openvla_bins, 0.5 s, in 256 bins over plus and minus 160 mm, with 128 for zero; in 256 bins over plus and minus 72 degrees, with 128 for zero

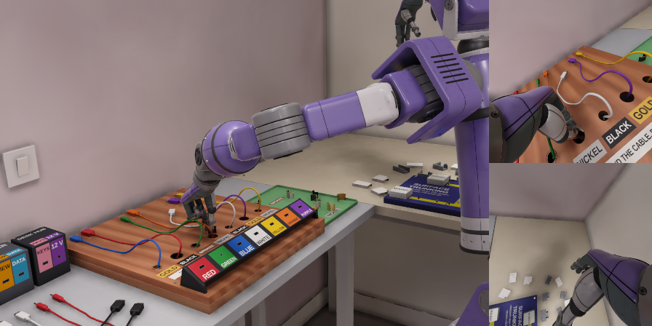R 529 -391 1909, 14 97 -19, -19 21 96, 96, tips 15 -12 123, 21 106 124, 4 106 125, -13 107 122. L -92 158 1488, 22 94 26, 70 3 -71, 0, tips 15 -38 124, 17 -52 126, 6 -44 66, -10 -42 59. Base. Camera 645, -5 -96 -29

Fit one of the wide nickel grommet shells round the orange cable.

128 128 128 128 128 128 255 128 128 128 128 128 128 128 128 128 128 128 128 128 131 129 127 129 126 0 128 128 128 128 128 128 128 128 128 128 128 128 128 128 128
